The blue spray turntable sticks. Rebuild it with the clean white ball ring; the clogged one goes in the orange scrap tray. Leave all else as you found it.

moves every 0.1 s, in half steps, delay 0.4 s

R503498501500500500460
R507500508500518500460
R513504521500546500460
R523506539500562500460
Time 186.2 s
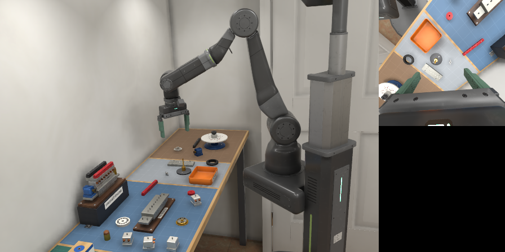C518 R477622607500600500415500447110e551511585

R534508558500566500466
R544512574500568500500
R549516583501568502500
R552516588501566502500
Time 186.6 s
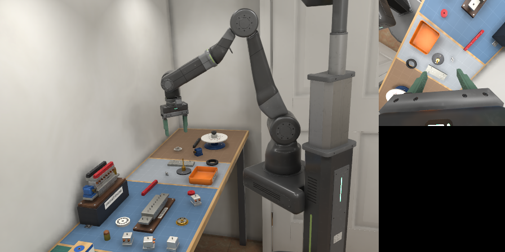C518 R479623610500600500405500468063e551511586

R553514590502566499500
R553514590502566499500
R553516590500566500500
R551516590500566500500
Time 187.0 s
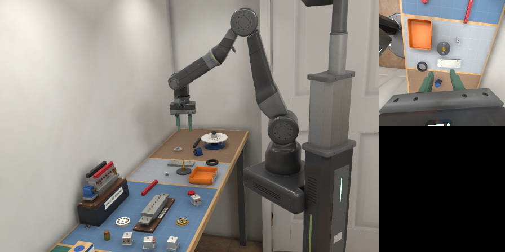C518 R489626627500600500402500519040e553511591

R551516589502566499500
R552516588502566499500
R552516588502566499500
R551516589502566499500
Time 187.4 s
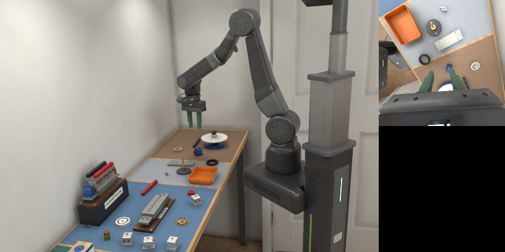C518 R500629647499600499424500565040e554512599

R551516589500566500500
R547518585500566500500
R544524576502566499500
R536526558502566499500
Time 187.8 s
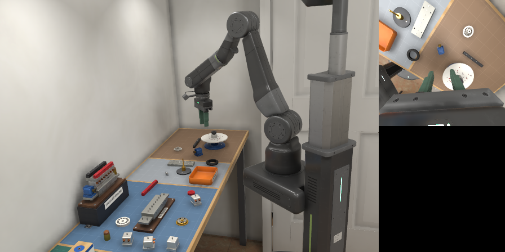C518 R511633667500600500467500594040e554514609

R523526537502566499500
R512522517502550499500
R503514503
R499506498500504500500
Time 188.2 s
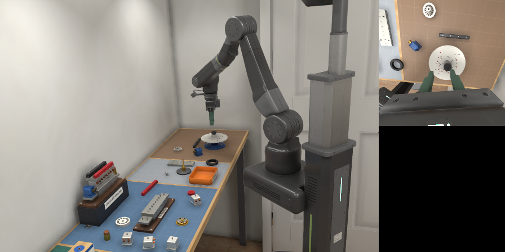C518 R521638683500600500511500599040e553518621

R499502498
R502500499
hold
hold
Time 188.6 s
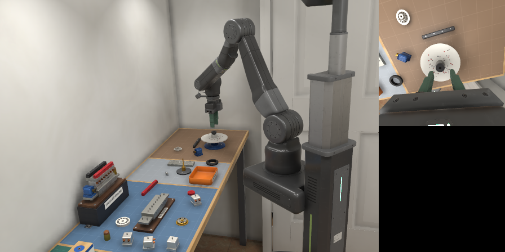C518 R524643688500600500545500589040e552521626

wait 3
R501498497
hold
R501498497
hold
hold
R497506497
R494514494
R496522495
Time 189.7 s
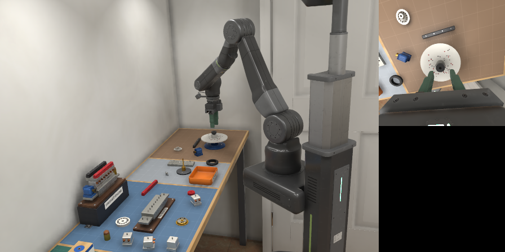C518 R524643688500600500545500589040e552521626

R499524496
R501524497
R501520497
R502520499
R501518497
